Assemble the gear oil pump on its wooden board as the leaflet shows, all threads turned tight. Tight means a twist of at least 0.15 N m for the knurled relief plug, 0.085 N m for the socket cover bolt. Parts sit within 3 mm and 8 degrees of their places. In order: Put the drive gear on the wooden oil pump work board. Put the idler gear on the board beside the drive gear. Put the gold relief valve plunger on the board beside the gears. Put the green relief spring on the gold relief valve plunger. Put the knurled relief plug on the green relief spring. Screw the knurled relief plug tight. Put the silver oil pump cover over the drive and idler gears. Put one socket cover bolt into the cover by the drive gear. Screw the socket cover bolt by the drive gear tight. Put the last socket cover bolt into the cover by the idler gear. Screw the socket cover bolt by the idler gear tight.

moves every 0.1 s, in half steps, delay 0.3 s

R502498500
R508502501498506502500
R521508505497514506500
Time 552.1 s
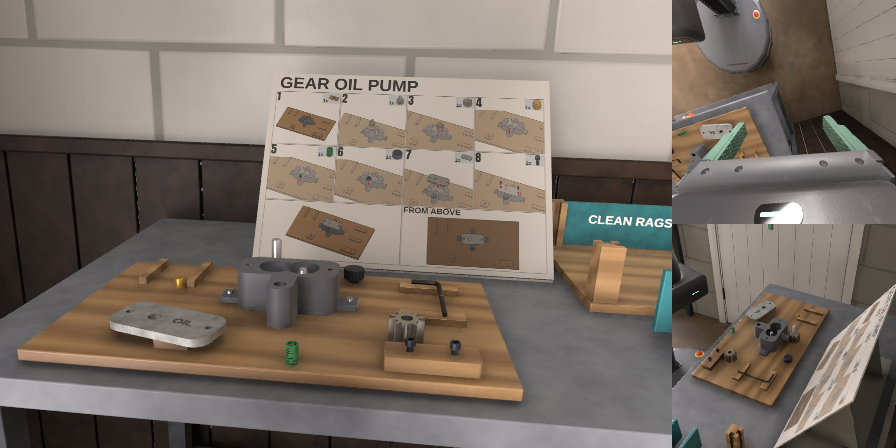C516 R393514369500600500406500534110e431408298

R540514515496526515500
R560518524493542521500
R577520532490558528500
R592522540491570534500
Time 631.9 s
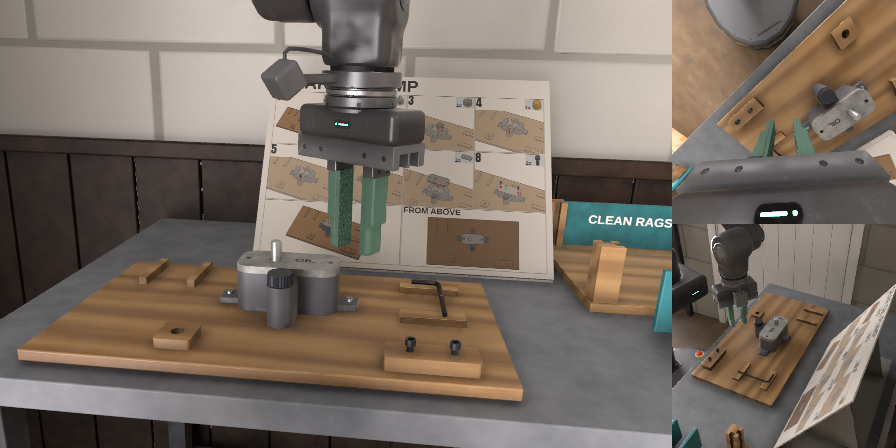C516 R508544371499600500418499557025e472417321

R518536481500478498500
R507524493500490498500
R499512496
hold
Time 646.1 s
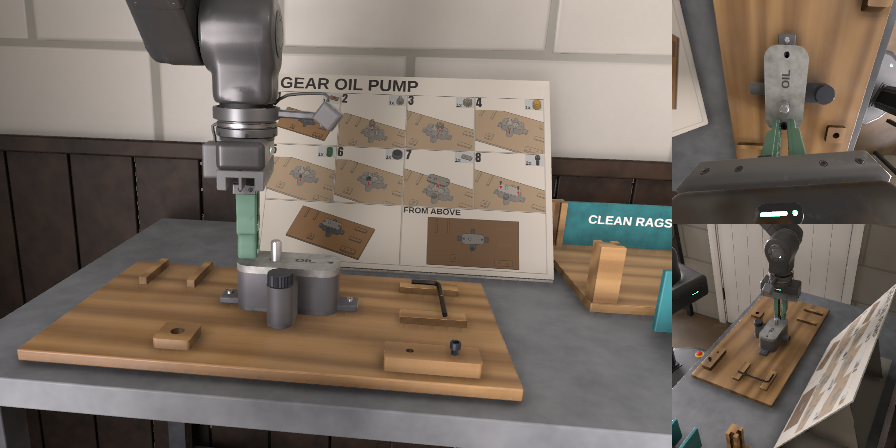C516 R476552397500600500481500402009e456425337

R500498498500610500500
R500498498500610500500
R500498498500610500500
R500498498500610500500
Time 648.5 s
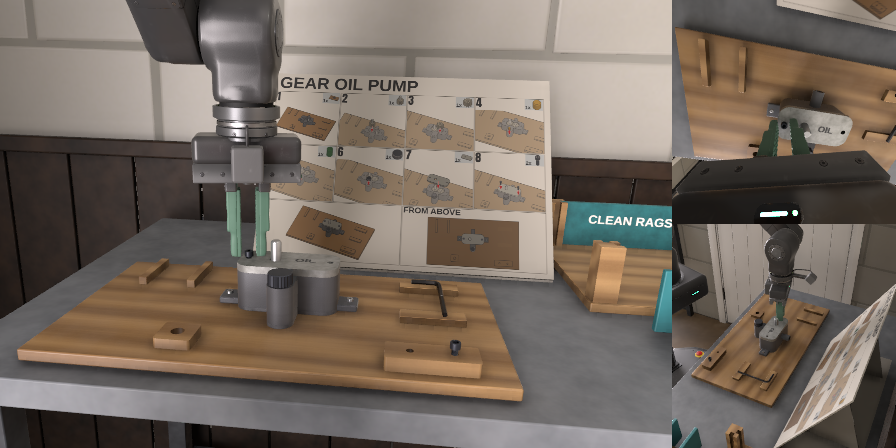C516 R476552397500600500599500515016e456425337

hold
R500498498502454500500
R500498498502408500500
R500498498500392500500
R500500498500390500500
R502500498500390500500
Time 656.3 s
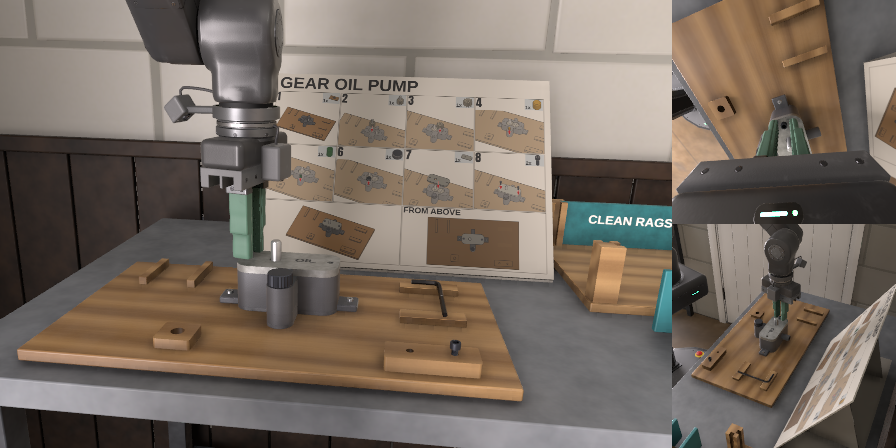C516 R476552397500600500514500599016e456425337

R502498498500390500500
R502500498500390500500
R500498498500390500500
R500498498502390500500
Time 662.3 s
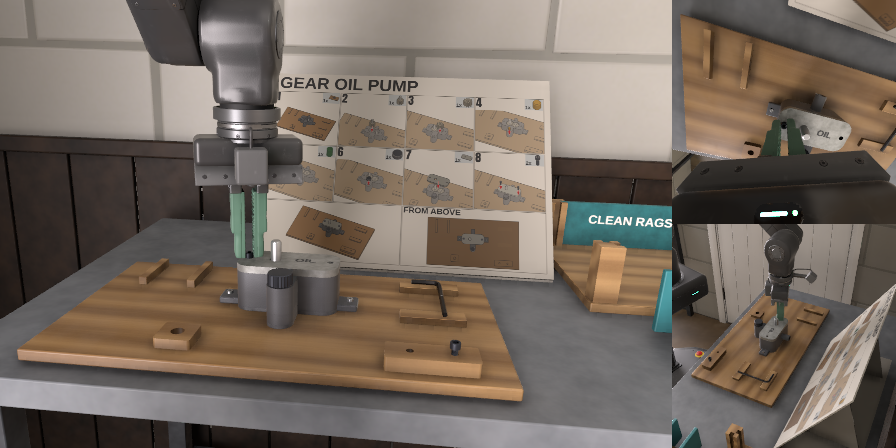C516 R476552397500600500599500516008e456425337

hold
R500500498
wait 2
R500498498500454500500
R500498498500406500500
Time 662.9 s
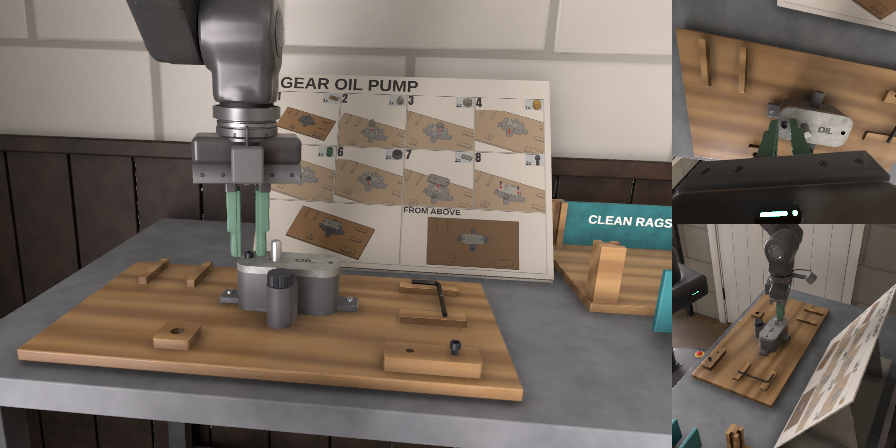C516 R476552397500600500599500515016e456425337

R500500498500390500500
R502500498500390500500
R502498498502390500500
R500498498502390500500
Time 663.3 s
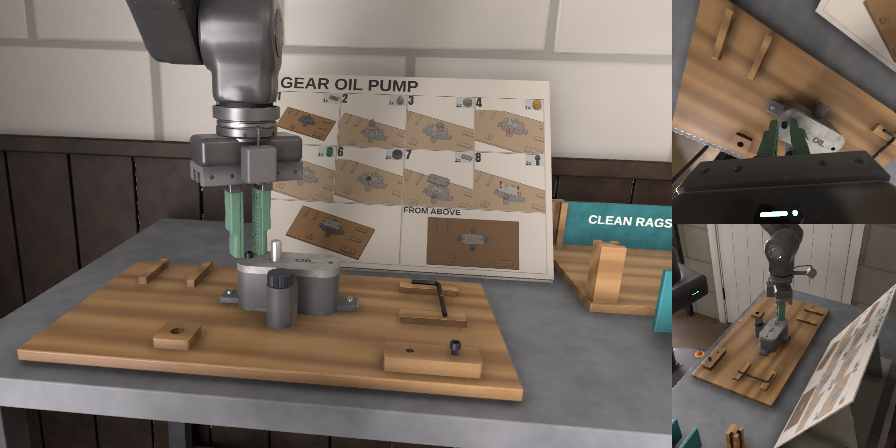C516 R476552397500600500576500565016e456425337

R500498498500390500500
R500498498500390500500
R500498498500390500500
R500498498500390500500
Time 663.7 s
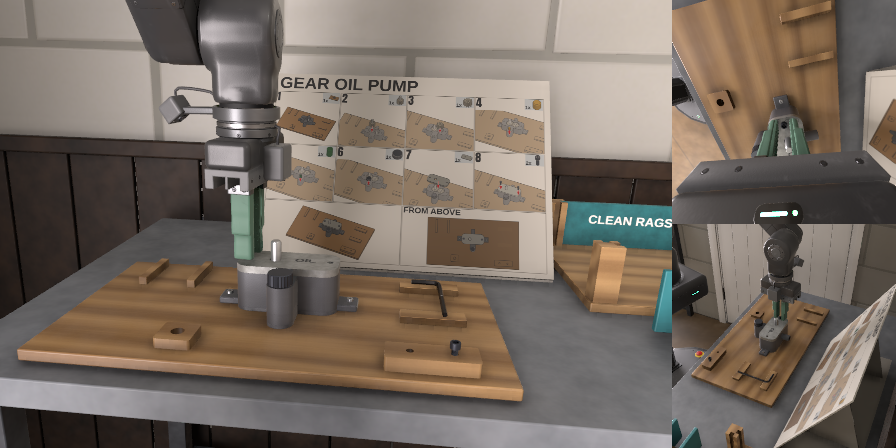C516 R476552397500600500503500600016e456425337

R500500498500390500500
R502500498500390500500
R500498498500390500500
R500498498502390500500
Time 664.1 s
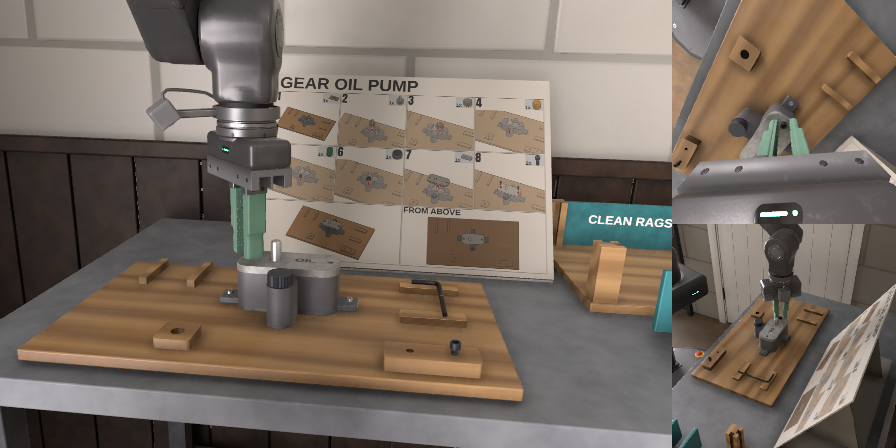C516 R476552397500600500428500569016e456425337

R500498498502390500500
R502498498500390498500
R500498500500390498500
R500500498500390500500
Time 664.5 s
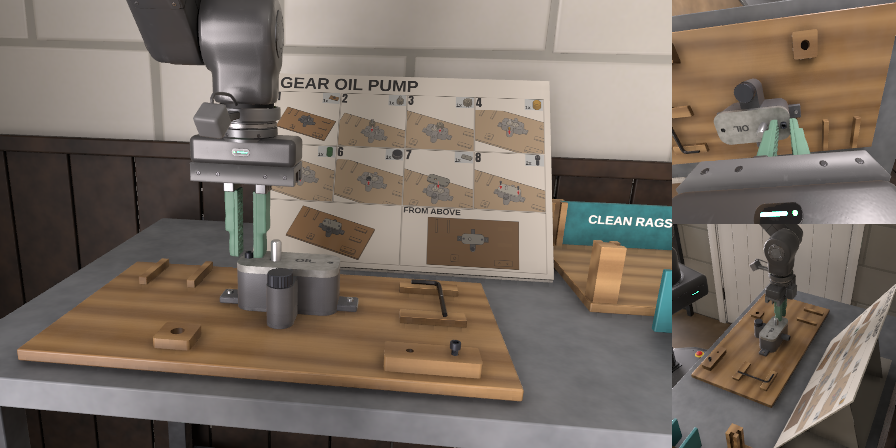C516 R476552396499600500400499492016e456424337

R500498498500390500500
R500498498500390500500
R500498498500390500500
R500500498502390500500
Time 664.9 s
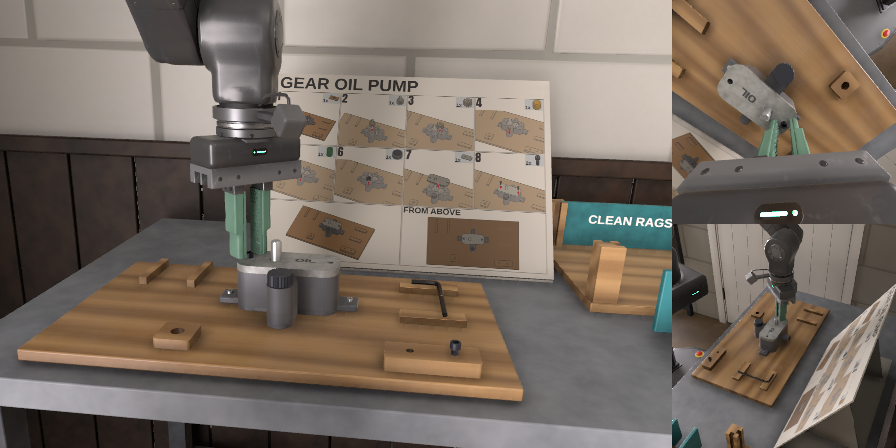C516 R476552397500600500439500421016e456425337

R500498498502390500500
R500498498500390500500
R502498498500390500500
R502500498500390500500
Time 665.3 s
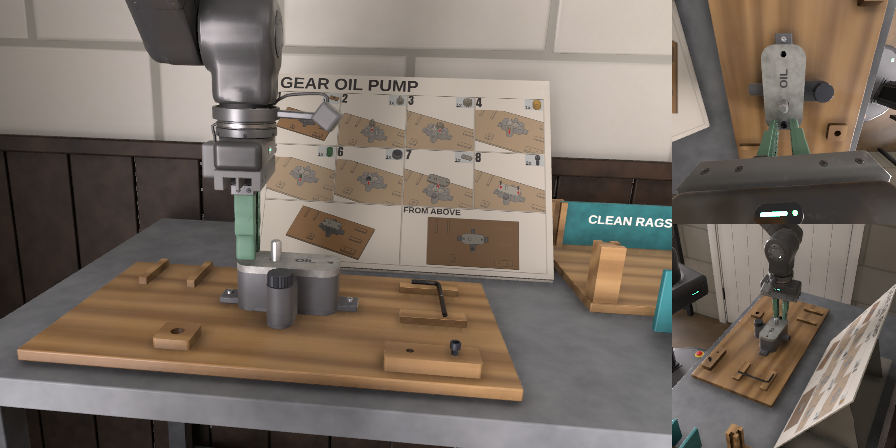C516 R476552397500600500518500402016e456424337

R500498498500390500500
R500498498500398500500
R500498498502436500500
hold
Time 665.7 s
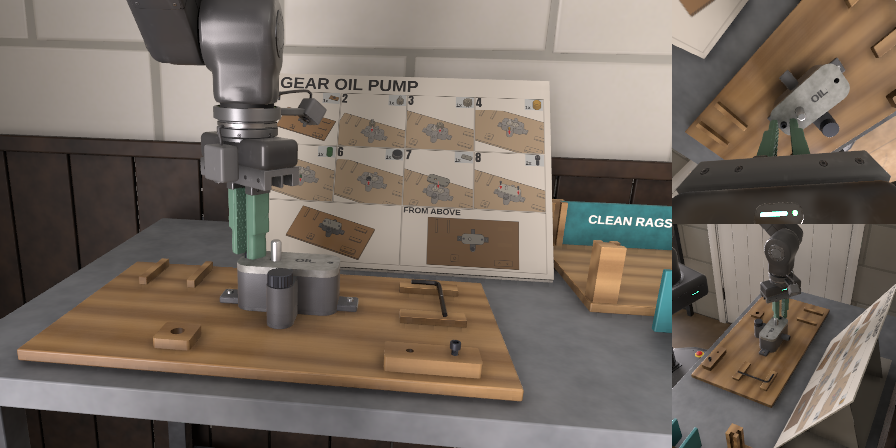C516 R476552397500600500585500447016e456425337

hold
R500500498500500500484
hold
hold
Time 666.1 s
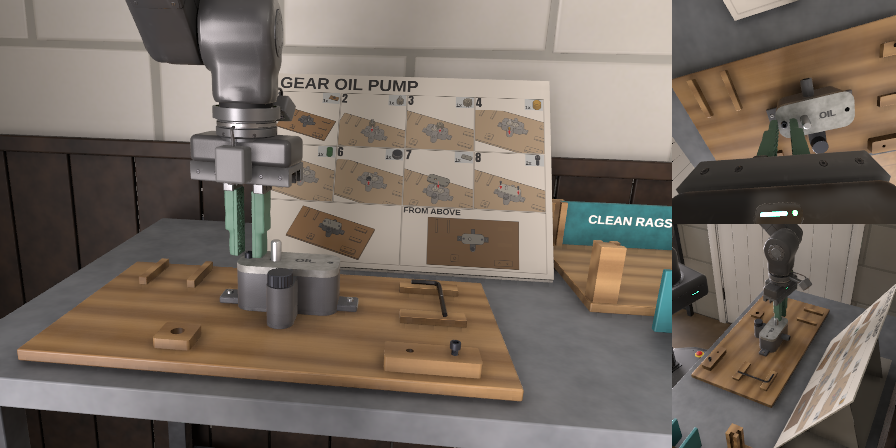C516 R476552397500600500596500473016e456424337

hold
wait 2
R500498498500508500500
R500498498500546500500
R500498498500588500500
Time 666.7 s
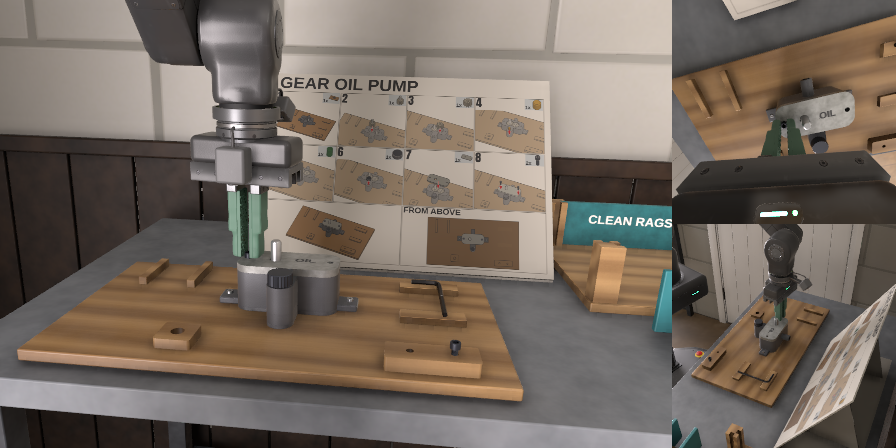C516 R476552396500600500596500473009e456425337

R500498498500606500500
R500498498500610502500
R500498498500610502500
R500498498500610500500
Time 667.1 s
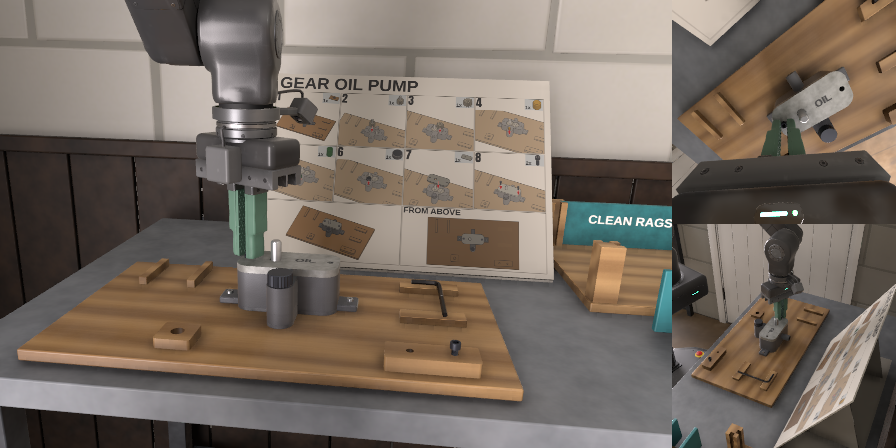C516 R476552397500600500568500427009e456425337

R500498498500610500500
R500498498500610500500
R500498498500610500500
R500498498500610500500
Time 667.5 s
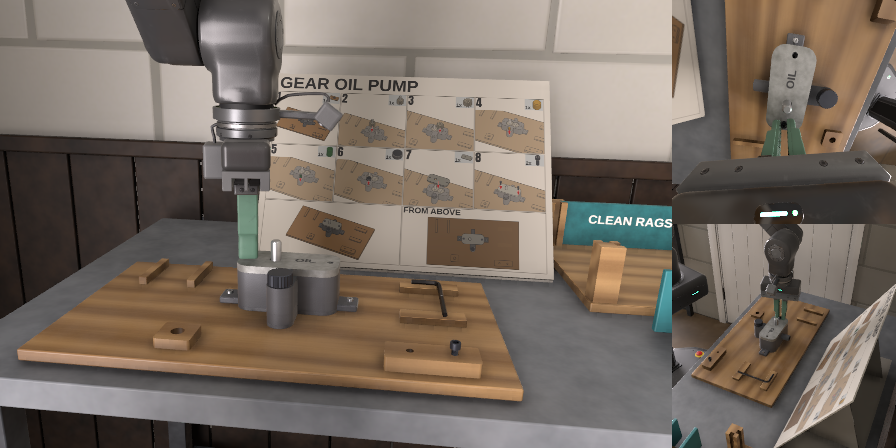C516 R476552397500600500491500400009e456425337

R500498498500610500500
R500498498500610502500
R500496498500610502500
R500496498500610500500
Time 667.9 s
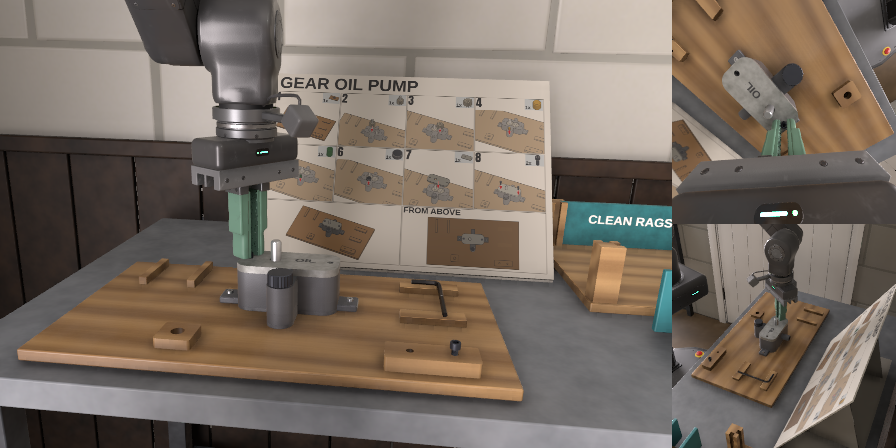C516 R476552397500600500420500440009e456425337

R500496498500610500500
R500496498500610502500
R500496498500610502500
R500496498500610500500
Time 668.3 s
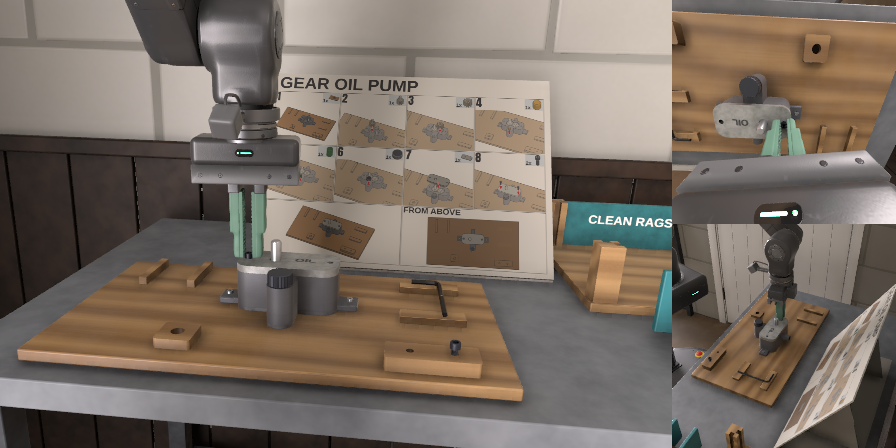C516 R476552397500600500402500519009e456425337

R500496498500610500500
R500496498500610500500
R500496498500610502500
R500496498500610502500
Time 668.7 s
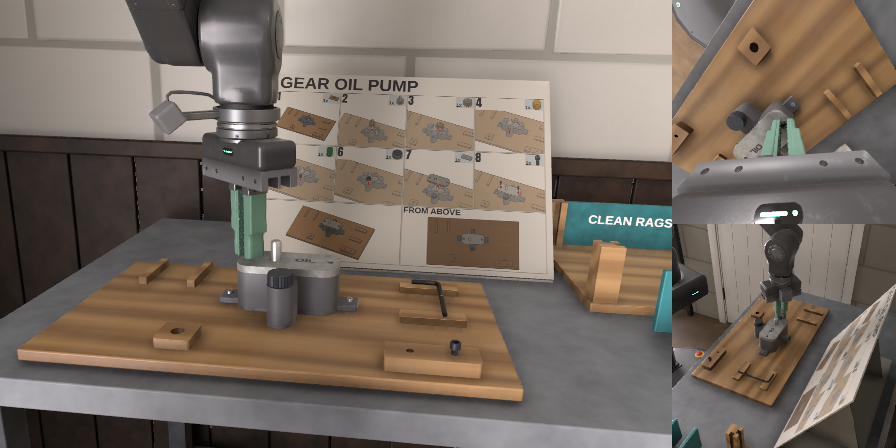C516 R476552397500600500448500586009e456425337

R500496498500612500500
R500496498500612500500
R500496498500610500500
R500496498500610500500
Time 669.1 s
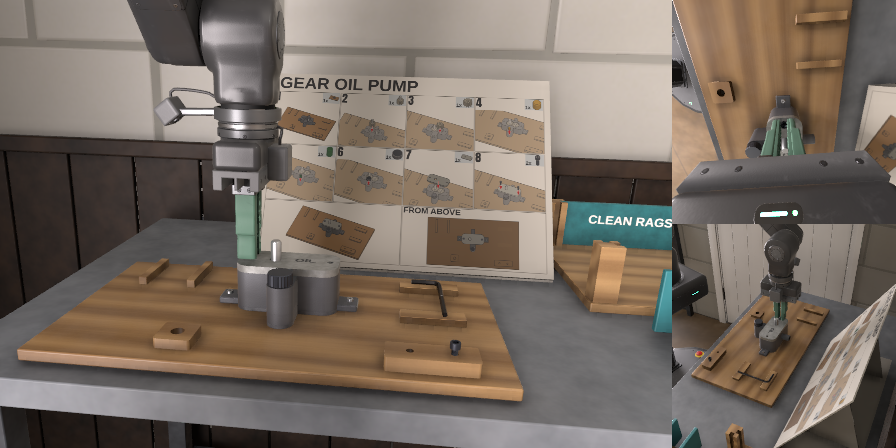C516 R476552397500600500529500596009e456425337

R500496498500610500500
R500496498500604500510
R500496498500564500507
R500496498500522500500
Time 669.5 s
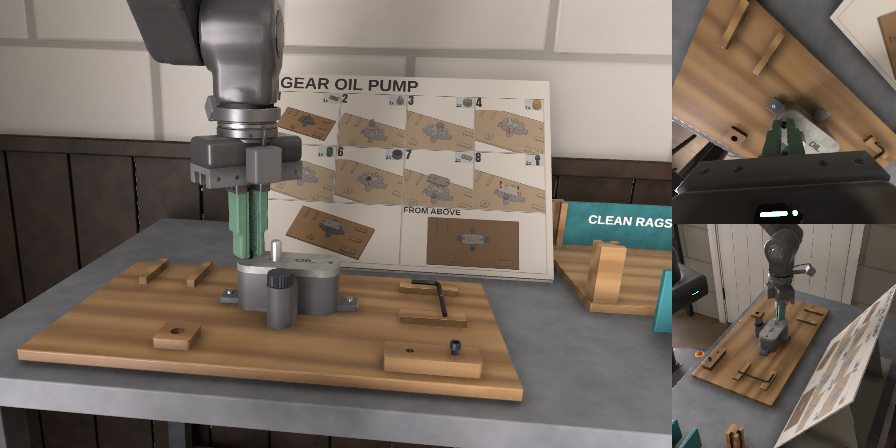C516 R476552397500600500590500543009e456425337

R500496498500504500500
hold
hold
hold
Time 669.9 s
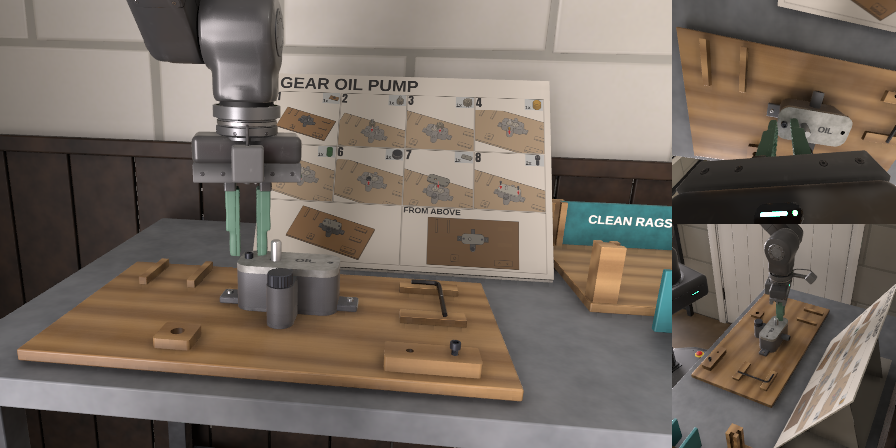C516 R476551397500600500599500515016e456424337

hold
R500482498
R503462495500496500500
R520450483500478500500
R540448470500456500510
R559466458500436500500
R570486450500422500500
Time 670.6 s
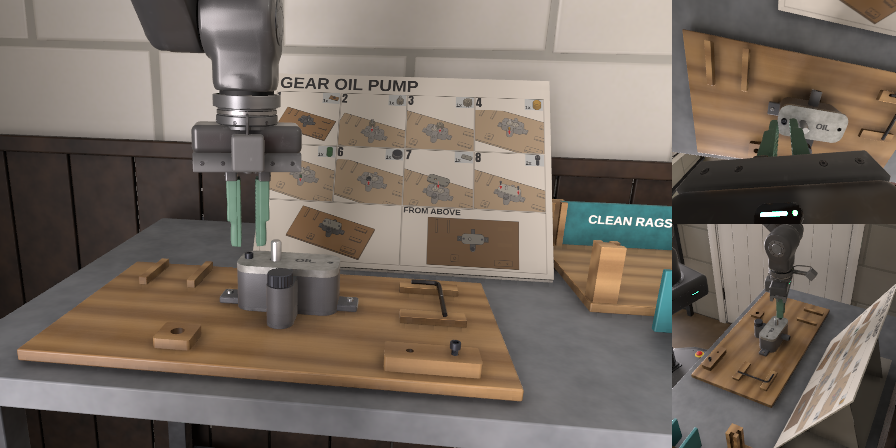C516 R477546396500600500598500519016e457421332

R575498445500418500500
R575504445500416500500
R573508445500416500500
R573512447500416498500
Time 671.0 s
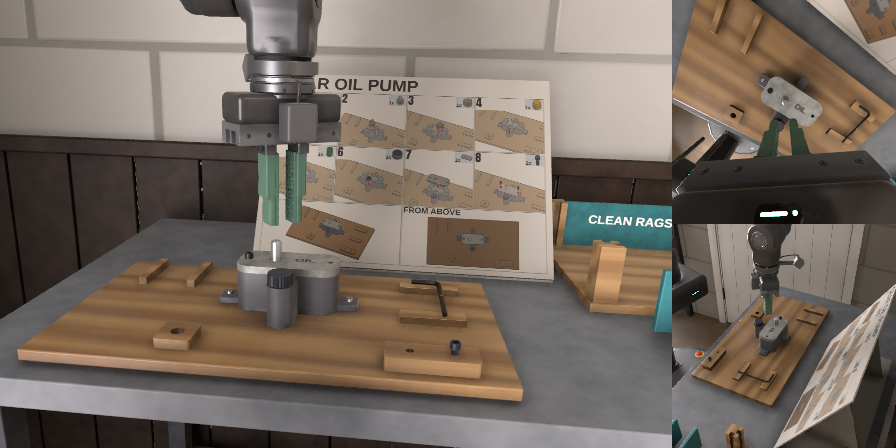C516 R490540387500600500577500564024e463417325

R573516447500416498500
R573520447500416500500
R572524448500418500500
R566528451500422498500
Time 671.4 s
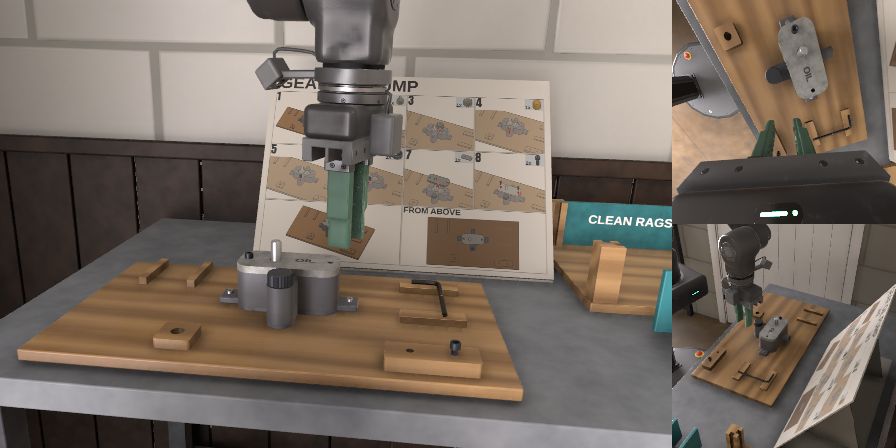C516 R507543375500600500524500597026e471417322

R555534458500434498500
R544536468500448500500
R528532480500468500500
R513524490500484498500
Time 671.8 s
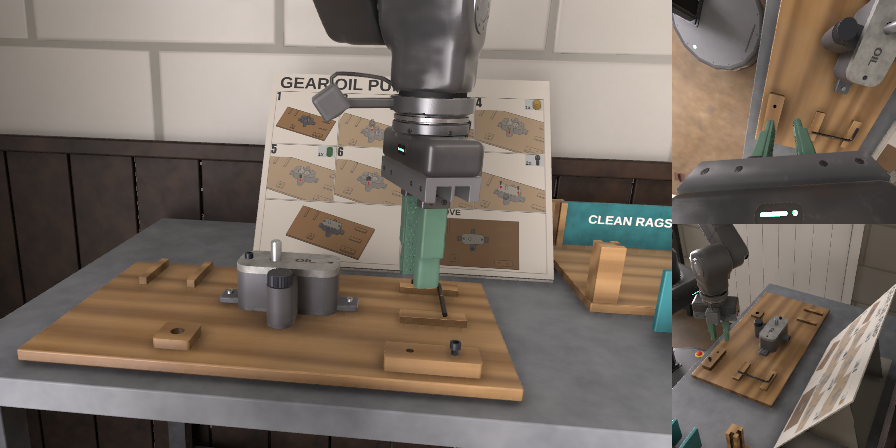C516 R522549365499600500465500594026e481420323

R501514496
hold
R498498498
hold
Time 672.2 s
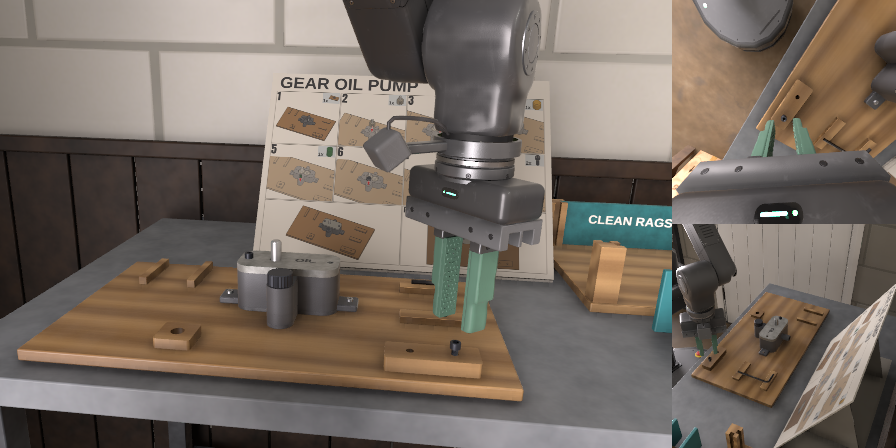C516 R528555361499600500446500584026e485423325

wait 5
R498498498
hold
hold
R498512500
R498526502
R498526500
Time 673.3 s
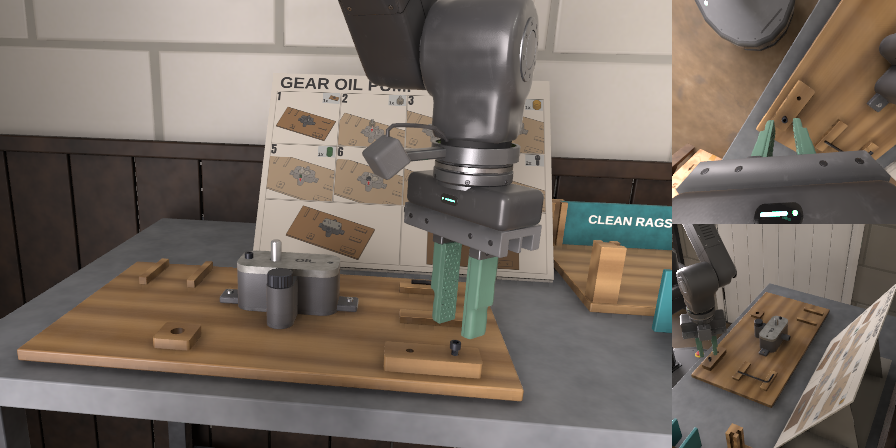C516 R527555361500600500446500584026e485423325

R498516498502500500475
R498506498
hold
hold
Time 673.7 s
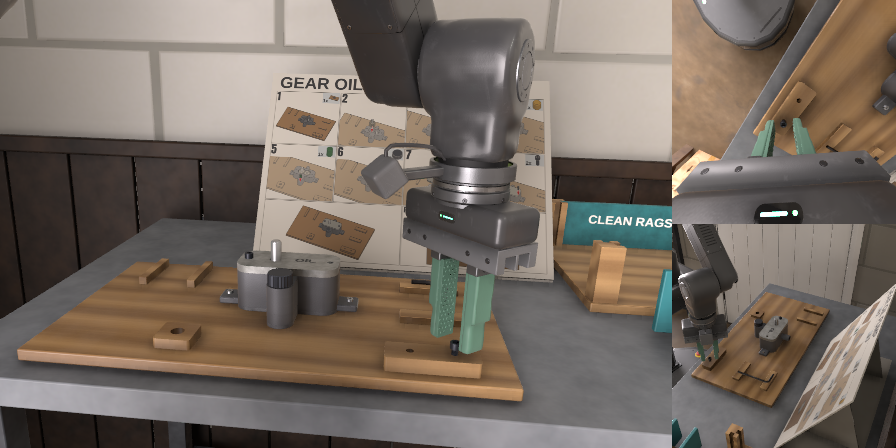C516 R527560362500600500446500584026e487425328

hold
hold
hold
hold
R500492498
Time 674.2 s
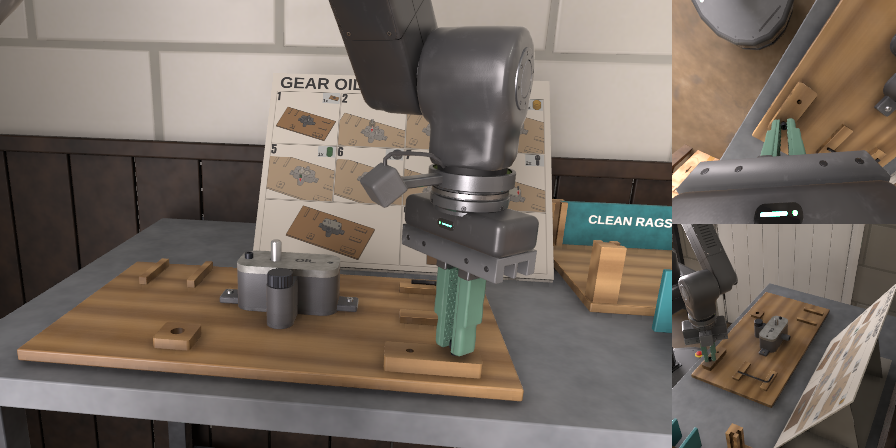C516 R527561362500600501446499584009e487425328

R500480498
R498464498
R496448501500498500500
R493432505500492500500
R486420516500480500500
R468418535500458500500
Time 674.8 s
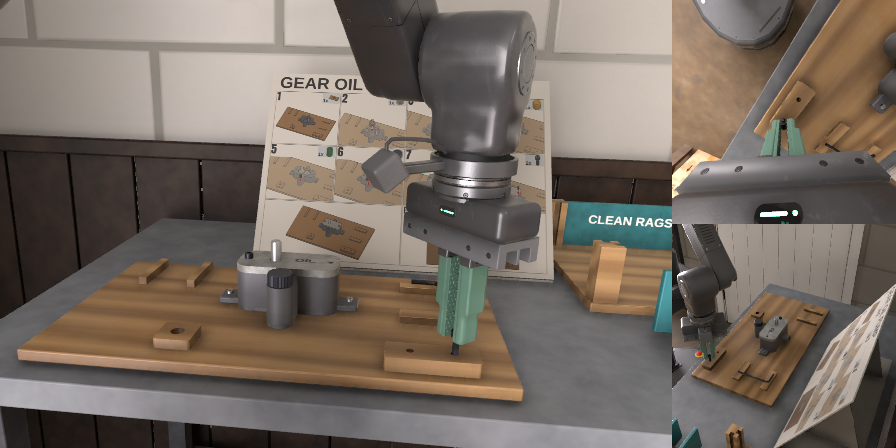C516 R527555362500600501446499584009e484422324

R451424553500438500500
R440442565500424500500
R437464569500418500500
R437486571500418500500
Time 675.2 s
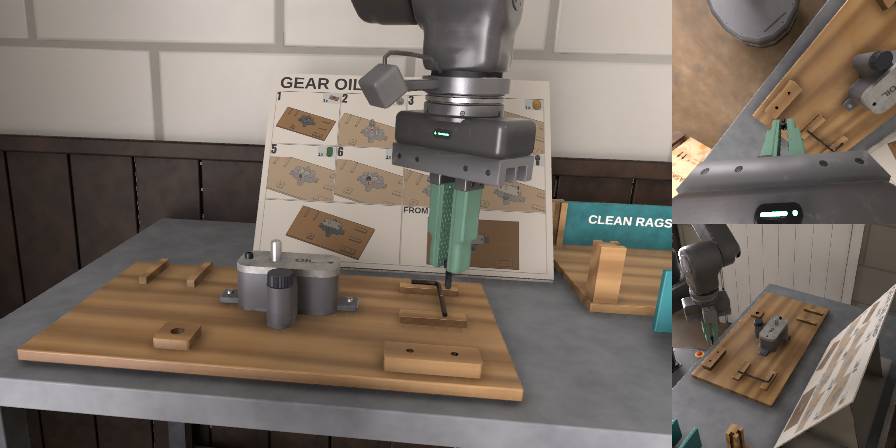C516 R522538367500600501428499569009e475416317

R439504569500418500500
R444524562502424500500
R451540553502436500500
R467550537500456502500
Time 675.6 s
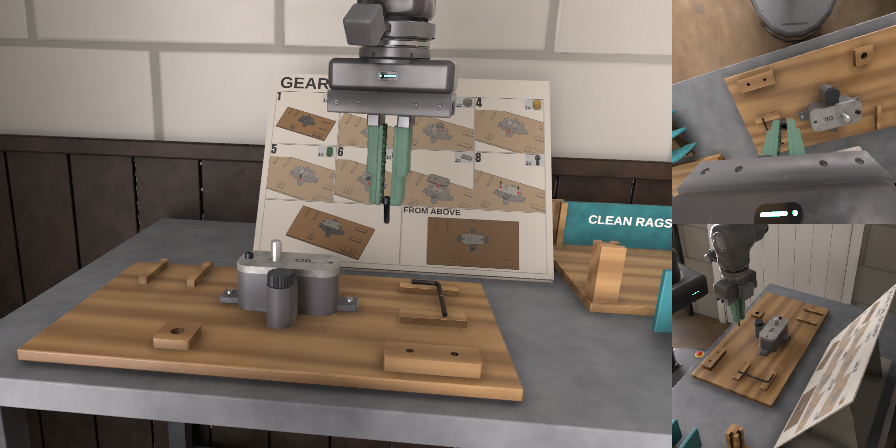C516 R509532383500600500401500514009e469417323

R481550521500474502500
R491540507502488500500
R496526501
R500512498
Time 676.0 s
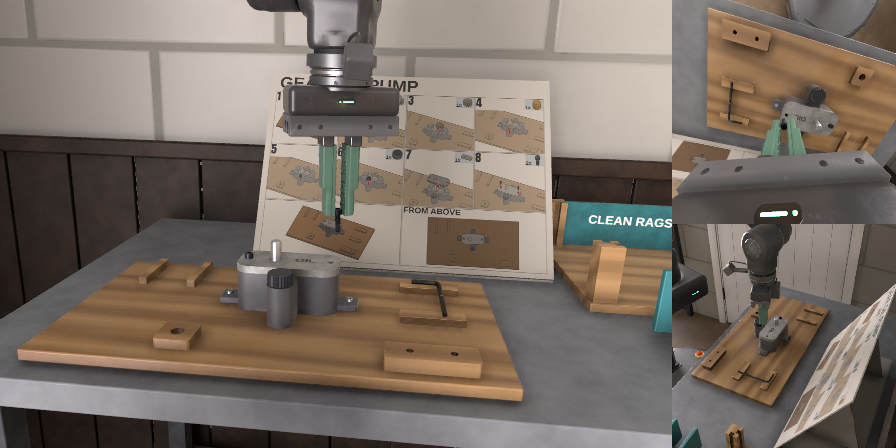C516 R500541393499600500404499472009e467422332

hold
hold
hold
hold
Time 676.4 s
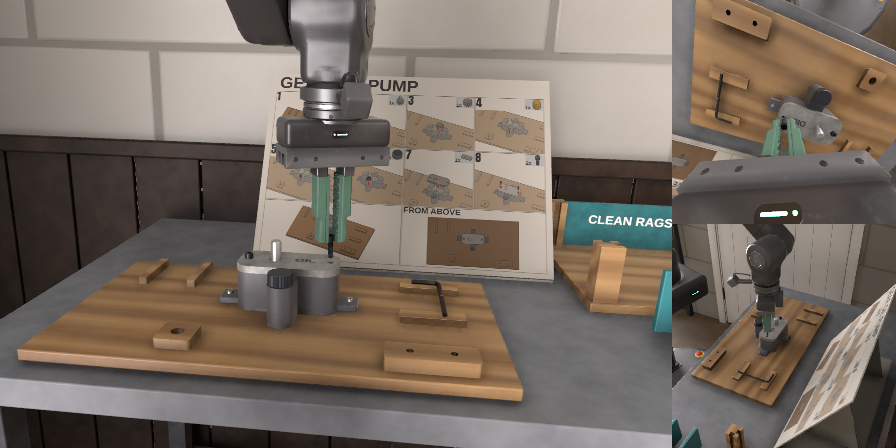C516 R499547394500600501405500469009e467424334

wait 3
R498502498
R497506496
R500506498
R502504500
hold
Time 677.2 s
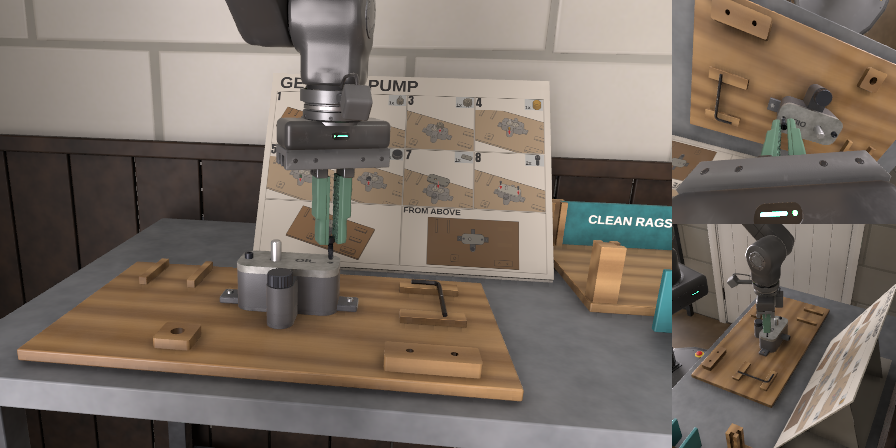C516 R499547394500600501405500469009e467424335

R498502498
hold
hold
hold
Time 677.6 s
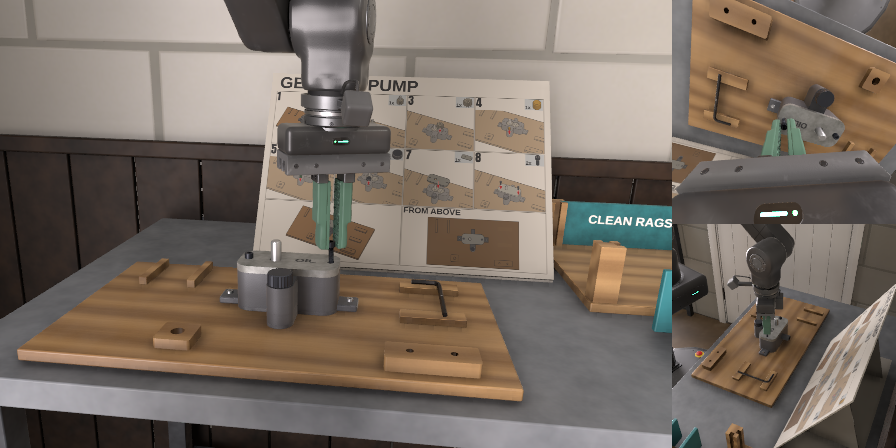C516 R499548394500600501405500469009e468425335

R499502496
R499506496
R502506498
R502504500
R500504500
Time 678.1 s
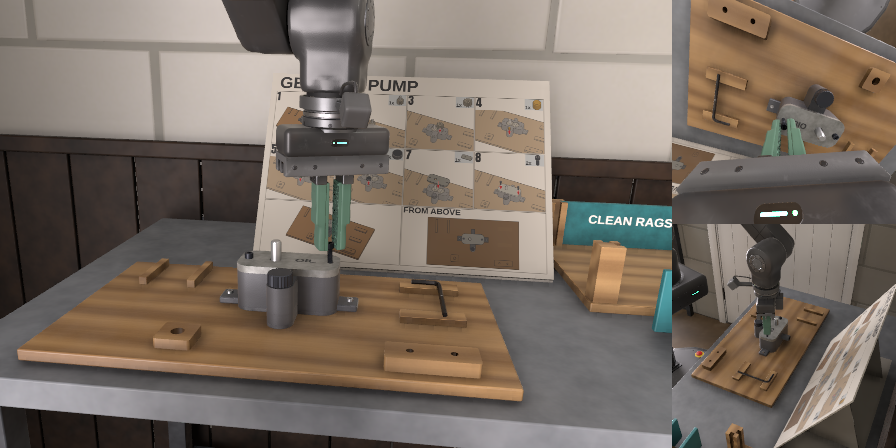C516 R499549394500600501405500469009e468425336

hold
R498502498
hold
hold
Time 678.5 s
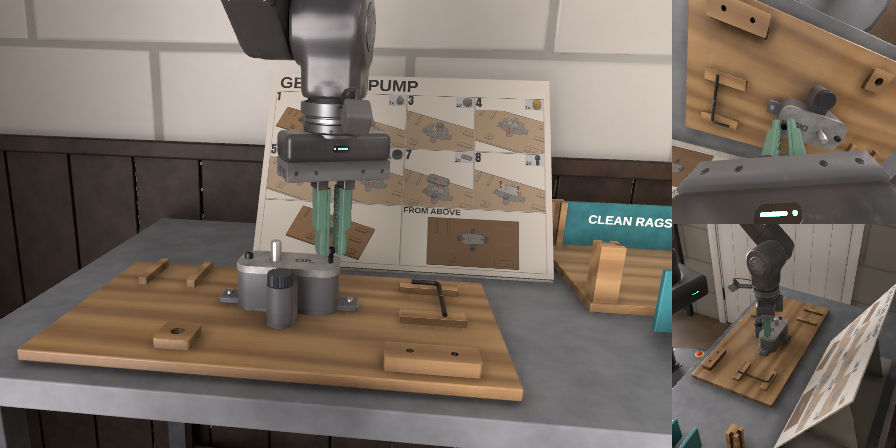C516 R499550394500600501405500469009e468425337

hold
R502504498
R502510498500508500500
R500508498500544500500
R498500498500582500500
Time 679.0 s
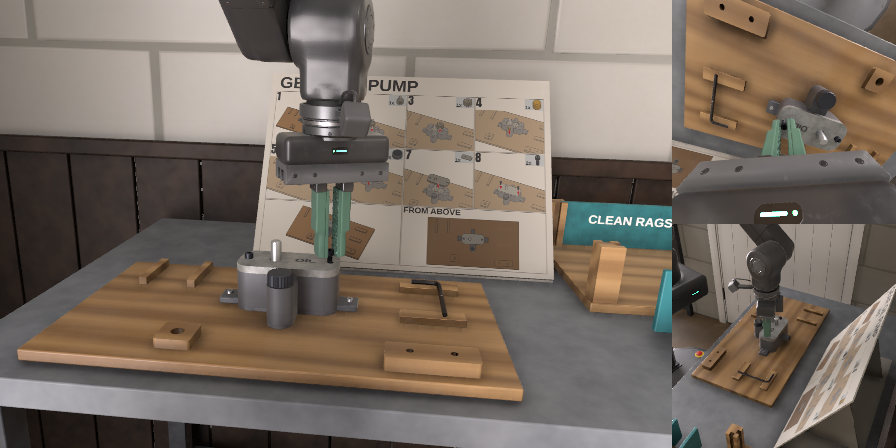C516 R499550394500600501405500469009e468426337

R498500498500598500500
R498500498500600500500
R500500498500602502500
R500500498500602502500
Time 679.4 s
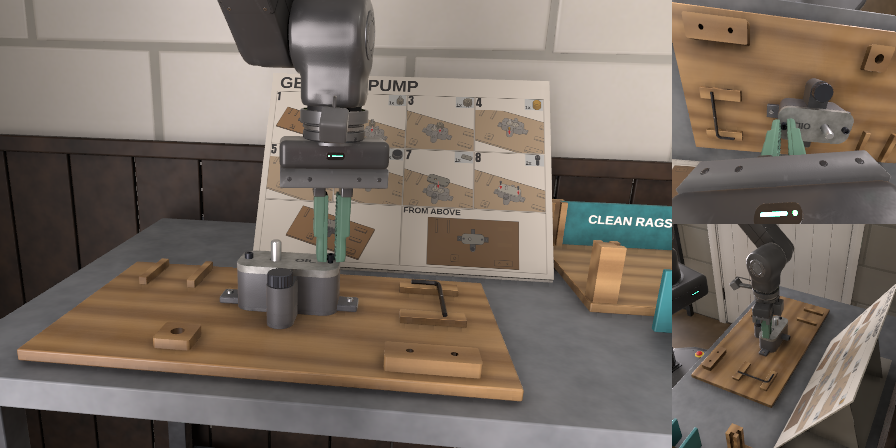C516 R499552394500600500401500511009e468426337

R500500498500602500500
R498500498500602500500
R498500498500602500500
R498500498500602502500
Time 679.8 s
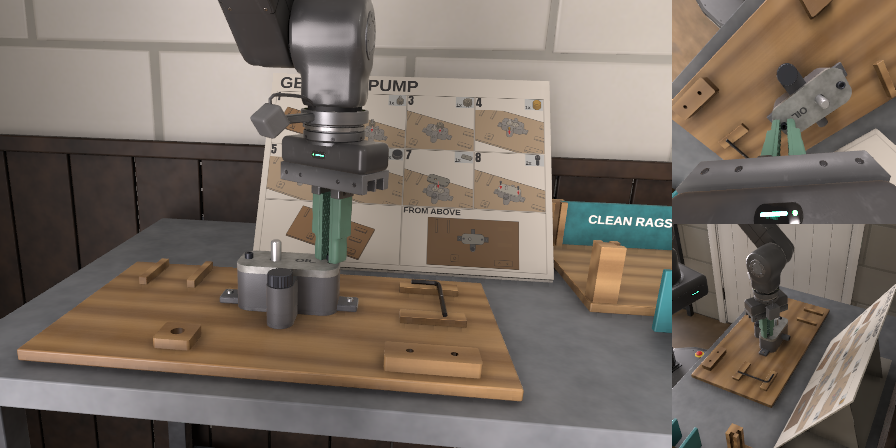C516 R499552394500600500436500577009e468426338

R498500498500602502500
R500500498500602500500
R500500498500602500500
R498500498500602500500
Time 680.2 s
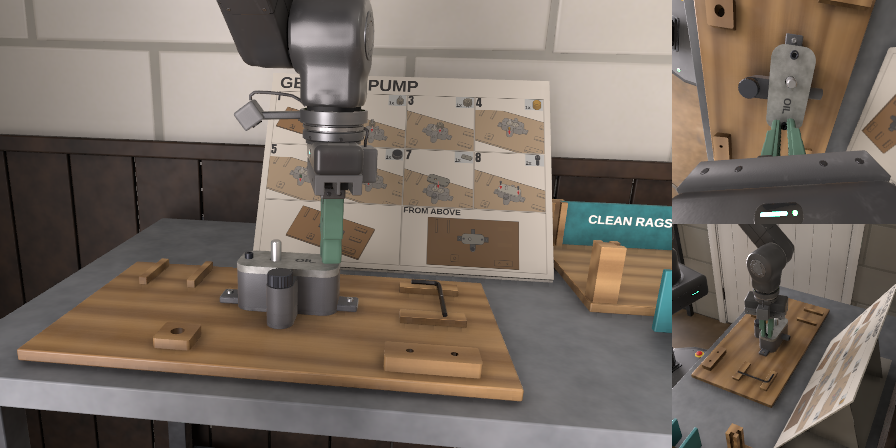C516 R499552394500600500509500600009e468426338

R498500498500602500500
R498500498500602502500
R500500498500602502500
R500500498500594500510
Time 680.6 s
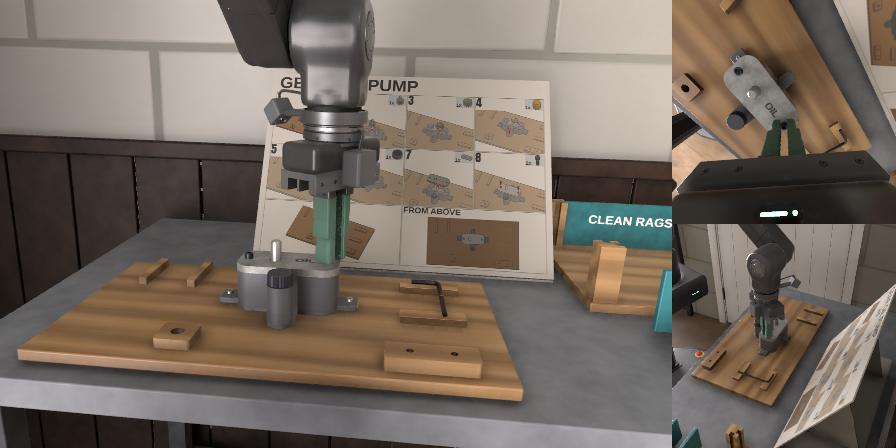C516 R499552394500600500576500565009e468426338

R498500498500558500507
R498500498500520500500
hold
hold
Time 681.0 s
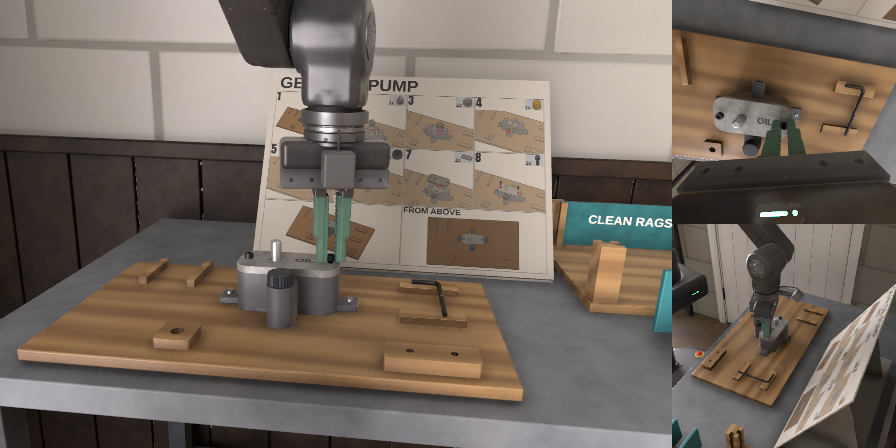C516 R499552394500600500600500500009e468426338

hold
hold
hold
hold
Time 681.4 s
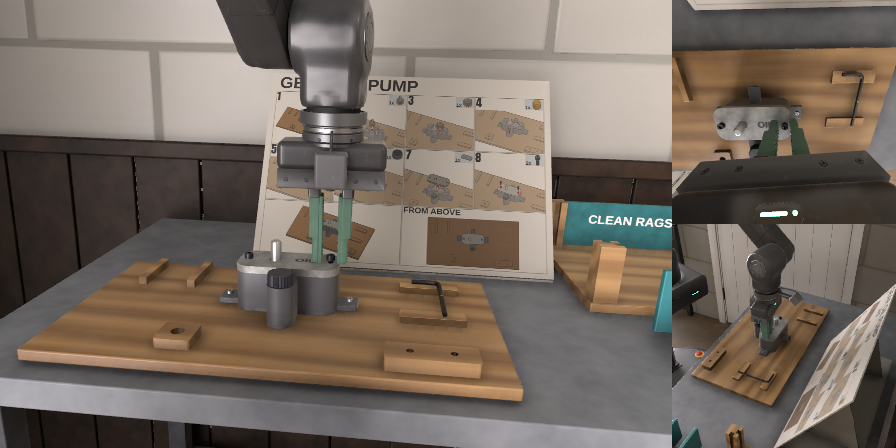C516 R499552394500600500600500496016e468426338

R500498498500454500500
R500498498500408500500
R500498500500392500500
R500498500500390500500
R500498498502390500500
R500498498502390500500
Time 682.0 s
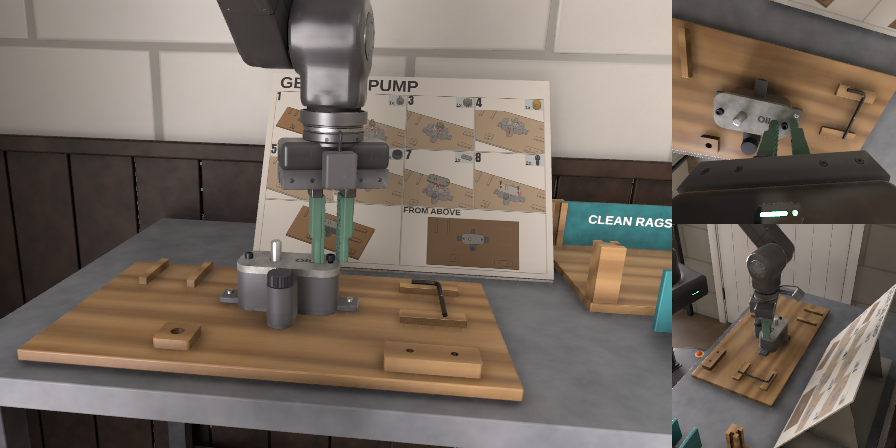C516 R499552394500600500592500540016e468426338

R500498498500390500500
R500500498500390500500
R500500498500390500500
R500498498500390500500
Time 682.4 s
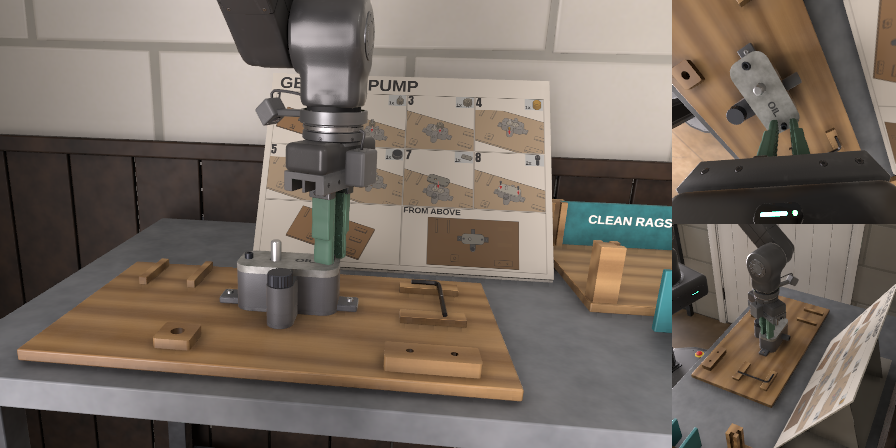C516 R499552394500600501532499595016e468426338

R500498498500390500500
R500500498500390500500
R500500498500390500500
R500498498500390500500
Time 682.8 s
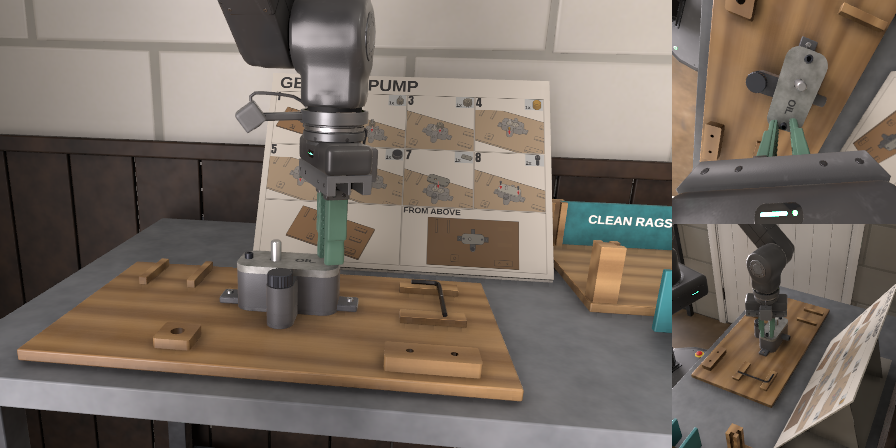C516 R499552394500600500451500587016e468426338

R500498498502390500500
R500498498502390500500
R500498498500390498500
R500498498500390498500
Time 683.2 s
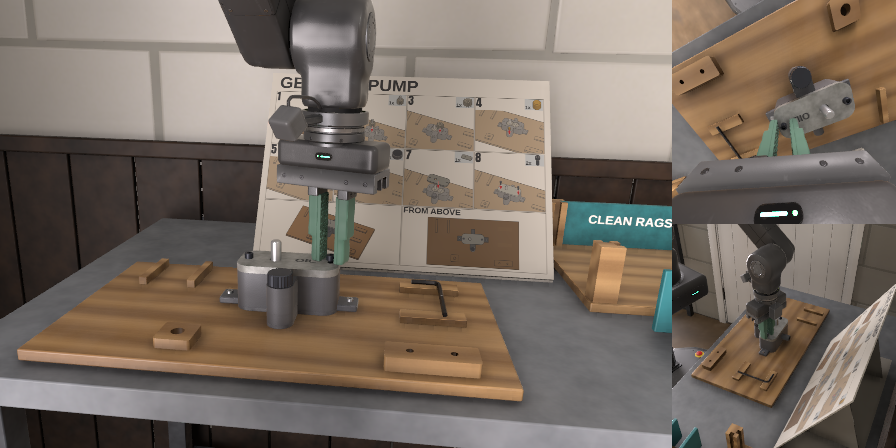C516 R499552394499600500402499522016e468426338

R498500498500390500500
R500500498500390500500
R500498498500390500500
R500498498502390500500
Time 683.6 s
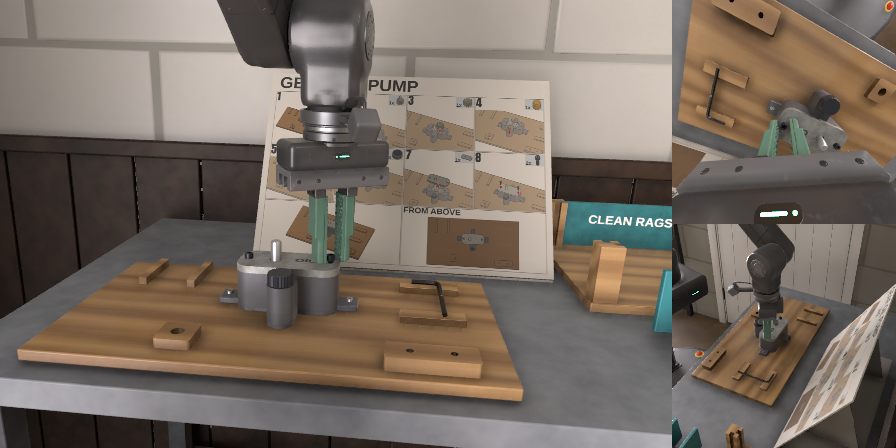C516 R499552394500600500418500442016e468426338

R500498500502390500500
R500498498500390500500
R500500498500390500500
R500500498500390500500
